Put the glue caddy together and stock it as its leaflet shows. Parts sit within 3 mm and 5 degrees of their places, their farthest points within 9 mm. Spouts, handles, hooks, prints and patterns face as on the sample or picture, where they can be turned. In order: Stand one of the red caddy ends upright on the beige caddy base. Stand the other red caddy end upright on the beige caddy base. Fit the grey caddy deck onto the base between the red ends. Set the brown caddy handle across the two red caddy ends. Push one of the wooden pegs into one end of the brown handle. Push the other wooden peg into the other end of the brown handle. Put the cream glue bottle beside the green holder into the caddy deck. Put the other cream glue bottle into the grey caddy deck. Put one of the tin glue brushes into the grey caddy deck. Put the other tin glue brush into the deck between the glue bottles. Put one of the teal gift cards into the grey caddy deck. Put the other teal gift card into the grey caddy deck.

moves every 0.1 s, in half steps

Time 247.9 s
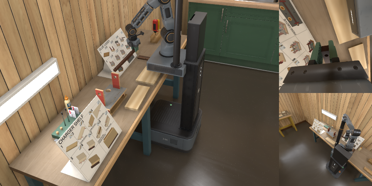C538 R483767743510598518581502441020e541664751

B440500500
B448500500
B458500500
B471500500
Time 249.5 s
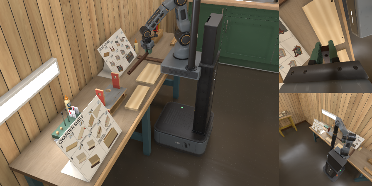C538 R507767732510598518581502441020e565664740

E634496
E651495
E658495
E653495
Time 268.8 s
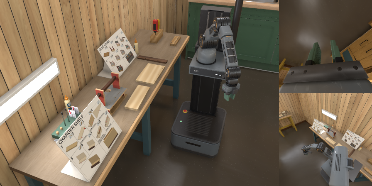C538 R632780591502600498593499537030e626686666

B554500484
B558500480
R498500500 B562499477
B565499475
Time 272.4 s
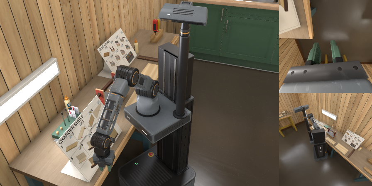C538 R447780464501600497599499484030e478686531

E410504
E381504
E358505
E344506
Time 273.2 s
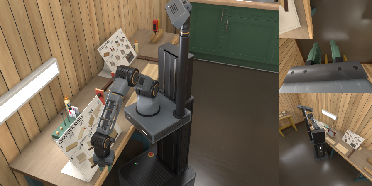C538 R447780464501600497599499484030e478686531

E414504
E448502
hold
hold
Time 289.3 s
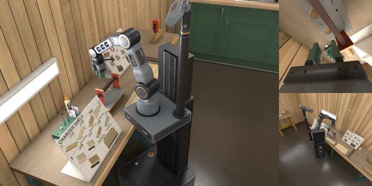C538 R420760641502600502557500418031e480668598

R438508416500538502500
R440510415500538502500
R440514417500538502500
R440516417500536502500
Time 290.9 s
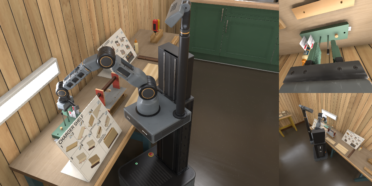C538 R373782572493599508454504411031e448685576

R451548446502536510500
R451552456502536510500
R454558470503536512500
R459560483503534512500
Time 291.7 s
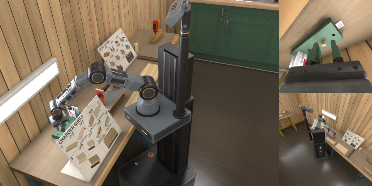C538 R359804565486598516421499439031e434705569

R500516508
R501506504
R500500500500502500500
R500500500
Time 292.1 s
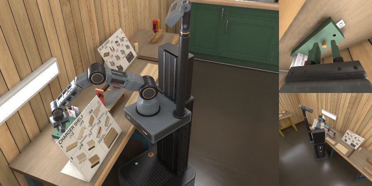C538 R359806565486598517419498441031e433706569

hold
R500502502
R502516510500498500500
R504530516
R503534514
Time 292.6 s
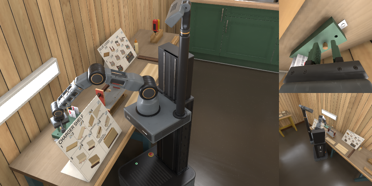C538 R360809567486598517420499440031e432707570

R498530509
R497518505
hold
hold
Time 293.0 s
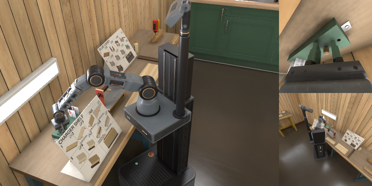C538 R359813568486598517420499440031e431710570

R502500500500498500470
hold
R500500500500500500500
hold
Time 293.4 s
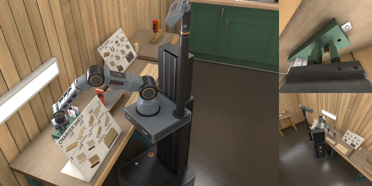C538 R359813568486598517420498440018e431710570

hold
hold
hold
hold
R500484500
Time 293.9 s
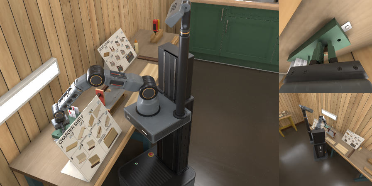C538 R359813568486598517420499440015e431710570

R500468500
R500460500
R500462500
R500462498500502500500
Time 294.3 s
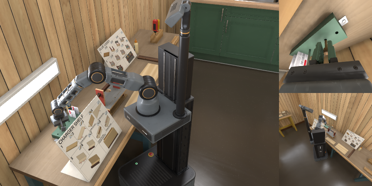C538 R359805568486598517420498440015e433706570

R503458497500504500500
R511450493498512500500
R523442493496522501500
R544436502496530499500
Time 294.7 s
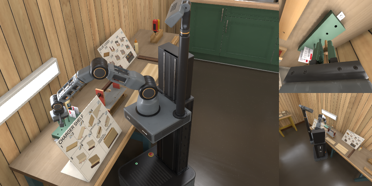C538 R363794567487598516414497449015e438698570

R561432515495534497500
R571434533497536497500
R572440545499534496500
R572444553499532496500
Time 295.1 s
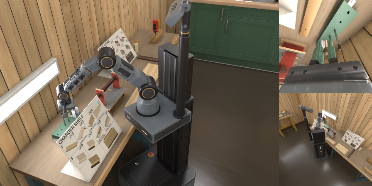C538 R377780574492598516404497472015e449685574

R571448558499532496500
R572448562502532498500
R572450562502532498500
R570452562502532498500
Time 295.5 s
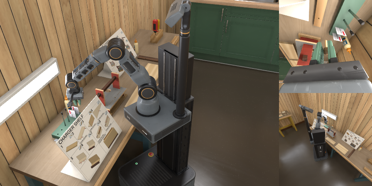C538 R392770587497598517400498495015e462674579

R570454564502532498500
R572456565502532498500
R572458564502532500500
R570468562502534500500
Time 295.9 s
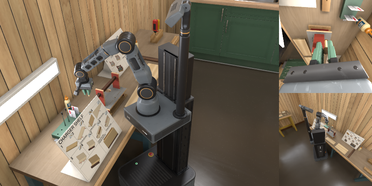C538 R407760601502598518402498518015e476668583

R565478559504534499500
R550496548504532499500
R537514535504526499500
R519526520504518499500
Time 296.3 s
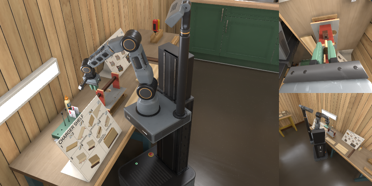C538 R416761610506598519408498538015e483666585

R509526510502512498500
R503516503
R500506502500502500500
hold
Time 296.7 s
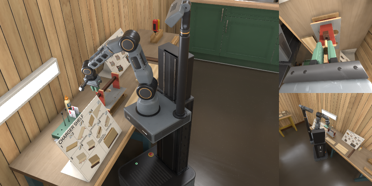C538 R417764611507598519409498542015e481666585

hold
R501508506
R503518512
R502522510
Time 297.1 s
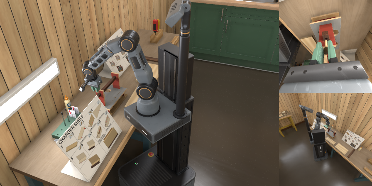C538 R417766612507598519409498542015e480666586

R499520504
R500514500
R500512500
R500512500
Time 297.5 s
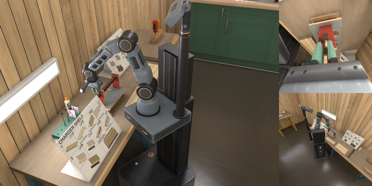C538 R417769612507598520409498542015e478667586

R500514500
hold
R500508500
hold
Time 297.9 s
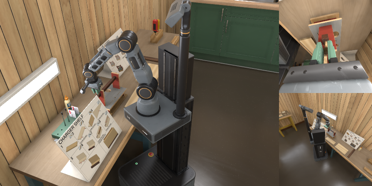C538 R417770612507598520409498542015e477667587

hold
R500514500
R500524500
R500530500
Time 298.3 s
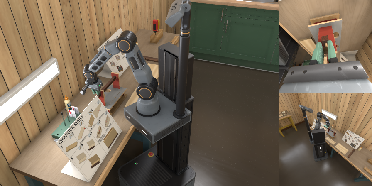C538 R417772612507598520409498542015e476668587

R502530500
R502530500
R502528500
R500520500
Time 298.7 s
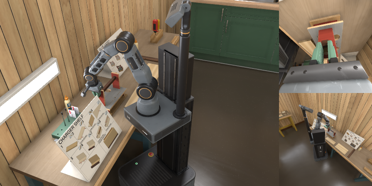C538 R417776612507598520409498542015e473669588

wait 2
R500508500
R500502500500500500500
R500498500
R500494500
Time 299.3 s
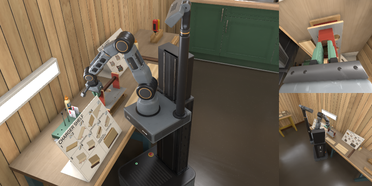C538 R417776612507598520409498542015e474669588

hold
R500496500
hold
hold
R500500500
R500502500500500500510
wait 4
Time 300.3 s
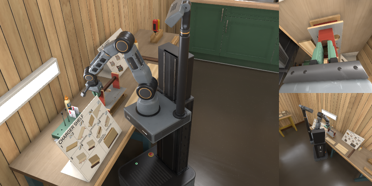C538 R417776612507598520409498542015e474669588

hold
hold
hold
R500498500
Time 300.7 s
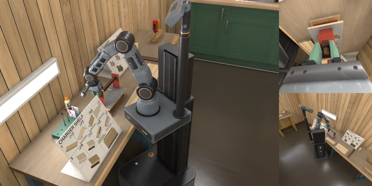C538 R417776612507598520409498542025e474669588

R500488498
R497476495
R496466493
R496462493
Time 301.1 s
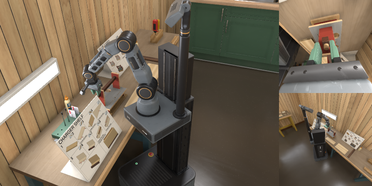C538 R417771611507598520409498542025e476668587

R496468493
R497476495
R500488498
hold
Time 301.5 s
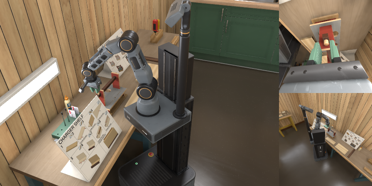C538 R416766610507598520409498542025e479667586

hold
hold
R487496499497502505535
R473492498492506510500
R459492499485510516500
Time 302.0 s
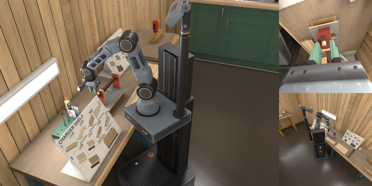C538 R413765610503599516411496545025e479667586

R447494502482512519500
R442500507478514521500
R442508515477514526500
R446520523477514526500
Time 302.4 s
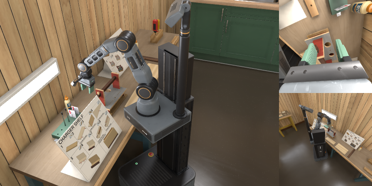C538 R401766612488599500417489554058e475669589

R449526526479514525500
R449534530479516525500
R452538534480518527500
R453540535482518527500
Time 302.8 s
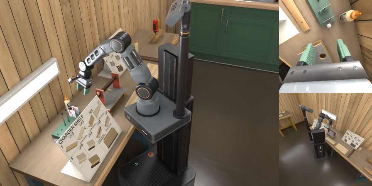C538 R391773619469594488426484566060e468673596

R453540535481518525500
R453540535481520523500
R455542535479522523500
R454542531478522521500
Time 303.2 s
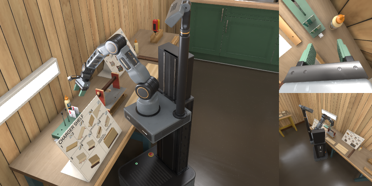C538 R381782626452585480439484578060e460680605

R451540530480522521500
R450538522480520519500
R453536517477520516500
R457532508478518511500
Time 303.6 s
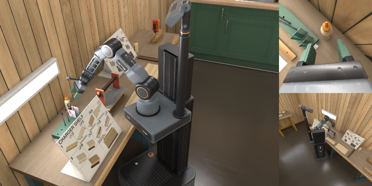C538 R371790631439576476453491588060e452690612

R461526501481516508500
R472518494485512506500
R482512494488508503500
R491506498
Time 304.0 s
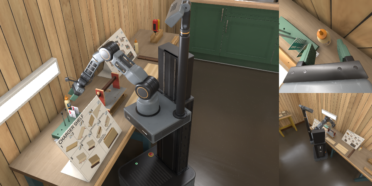C538 R365794630435571473460499592060e448696614

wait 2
R500498500
R498500498
R492510494500502500500
R485522487498504500500
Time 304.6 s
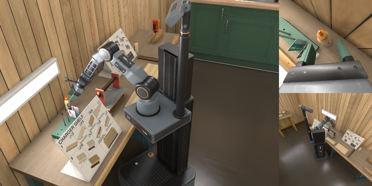C538 R365795630435571473461499592060e447697614

R478530485
R474532485500504500500
R475530487
R477526489
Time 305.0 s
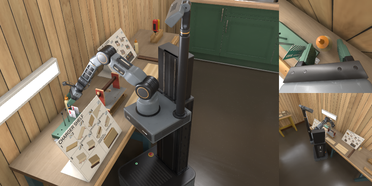C538 R360801627434571474463499593060e443702613

R482520494
R487512495
R493506497
hold
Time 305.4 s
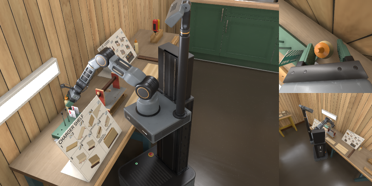C538 R357804625434571474463499593060e440706613

hold
R500500500500500500496
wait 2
R502500500500500500496
R502500500500500500496
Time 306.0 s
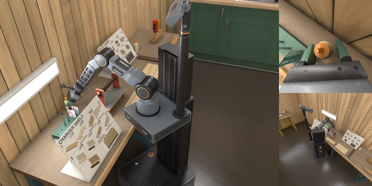C538 R357804625434571474463499593054e440706613

R500500500500500500496
R500500500500500500496
R500500500500500500496
R500500500500500500496
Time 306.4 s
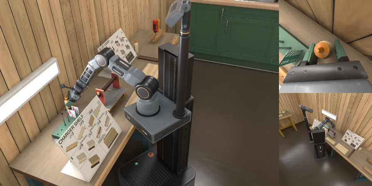C538 R357804625434571474463499593046e440706613

R500500500500500500496
R500500500500500500496
R500500500500500500496
R500500500500500500496
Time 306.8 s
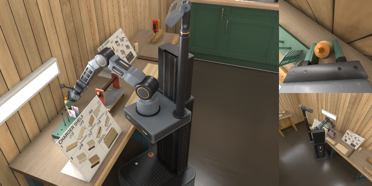C538 R357804625434571474463499593039e440706613

hold
R500500500500500500496
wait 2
R500480500
R500460500
R498448502500498502500
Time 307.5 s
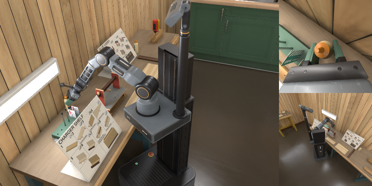C538 R357801626434571475463499593039e442703612

R500454508
R511478522500494500500
R530502534500490500500
R559508534500482500500
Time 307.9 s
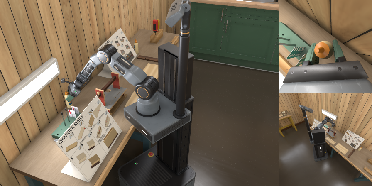C538 R359796630435571472459499591039e445700614

R582500524500478500500
R588494515500476500500
R576500511500478500500
R549512507500484500500
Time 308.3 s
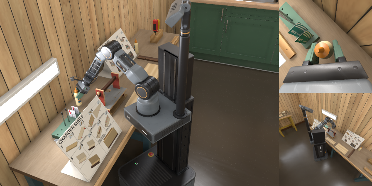C538 R376796634440571462445499584039e451697619

R526520504500488500500
R510516500
hold
hold
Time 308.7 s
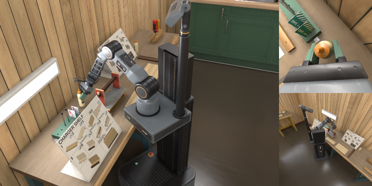C538 R379799635442571459441499581039e451698621

hold
R501510504
R504520507
R504524507
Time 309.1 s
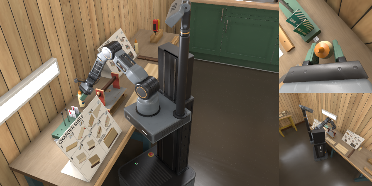C538 R380801635442571459441499581039e451700622

R503520505
R503516503
R500510502
R500506500
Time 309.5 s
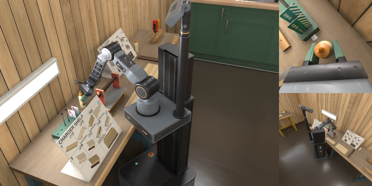C538 R380805636442571459441499581039e450702624

hold
hold
R500504500
R500506500
hold
hold
R500502500500500500490
R500500500500500500511
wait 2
